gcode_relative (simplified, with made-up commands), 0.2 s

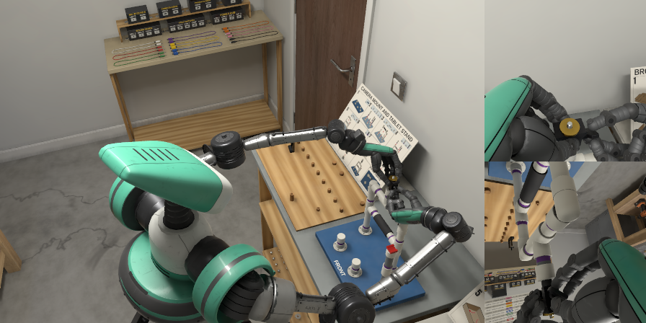R 603 -256 344, 53 84 10, -48 40 -78, 7, tips 15 35 124, 25 57 126, 6 57 124, -10 43 56, -22 42 51. L 623 -221 359, -14 -64 -76, -94 34 -11, 15, tips 14 -32 124, 16 -62 125, 5 -62 125, -12 -55 122, -28 -57 109. Base. Camera -278 -688 1298, 45 60 -66, 76 -65 -7

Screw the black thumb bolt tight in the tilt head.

T1 G91 G1 X0.0 Y0.0 Z0.0 A0.0 B0.0 C0.0 S17.7
T1 M100 (thumb) 0.2 -2.1 0.0
T1 M100 (index) 0.0 3.3 0.0
T1 M100 (middle) 0.0 2.3 0.5
T1 M100 (ring) 0.1 -2.3 3.9
T1 M100 (little) -0.3 -0.8 4.3
T2 G91 G1 X0.0 Y0.0 Z0.0 A0.0 B0.0 C0.0 S0.5
